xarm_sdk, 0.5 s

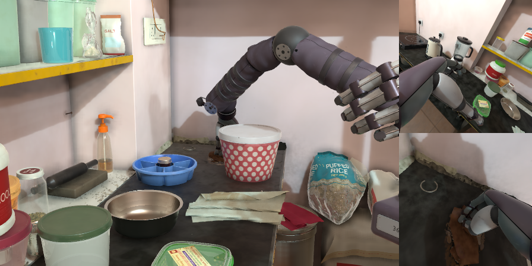R 141 -888 15, 24 -4 -97, -80 -57 -17, 0, tips 13 50 135, 22 47 141, 2 43 139, -12 42 136, -28 45 121. L 564 49 365, 13 -83 -54, -99 -12 -4, 114, tips 15 24 137, 21 -109 141, 4 -109 141, -13 -110 136, -28 -111 118. Camera 995 347 439, -52 -82 -23, -85 53 0
right.set_servo_cartesian([141.5, -888.1, 15.4, -169.9, -9.9, -56.5])
right.set_gripper_position(0)
right.move_thumb(13.2, 50.1, 135.3)
right.move_index(21.5, 47.0, 140.7)
right.move_middle(2.4, 43.0, 138.8)
right.move_ring(-12.1, 42.2, 136.0)
right.move_little(-27.6, 45.0, 120.9)
left.set_servo_cartesian([564.3, 48.8, 365.2, -175.9, -57.5, -86.3])
left.set_gripper_position(850)
left.move_thumb(15.0, 24.4, 137.4)
left.move_index(21.1, -109.3, 140.6)
left.move_middle(4.0, -109.3, 140.5)
left.move_ring(-12.6, -110.0, 135.9)
left.move_little(-28.1, -111.1, 118.1)

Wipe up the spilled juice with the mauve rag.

right.set_servo_cartesian([174.7, -867.7, 12.0, -169.9, -9.8, -57.0])
right.move_thumb(19.1, 74.2, 121.0)
right.move_index(18.3, 26.0, 129.7)
right.move_middle(4.4, 35.7, 134.4)
right.move_ring(-12.2, 42.5, 136.2)
left.set_servo_cartesian([564.3, 48.5, 365.1, -175.8, -57.5, -86.4])
